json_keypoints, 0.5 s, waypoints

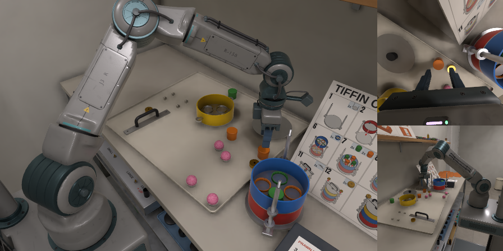R 592 -115 90, -1 0 -100, -72 -69 1, 45. Base. Camera 55 -482 668, 45 62 -64, 79 -62 -5
{"arm": {"points": [593.4, -114.3, 210.0, 615.5, -91.9, 89.7, 568.4, -137.2, 90.4]}, "base": [0.0, 0.0, 0.000]}

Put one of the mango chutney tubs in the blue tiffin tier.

{"arm": {"points": [596.2, -112.8, 155.0, 620.6, -90.8, 35.0, 572.3, -134.8, 34.9]}}
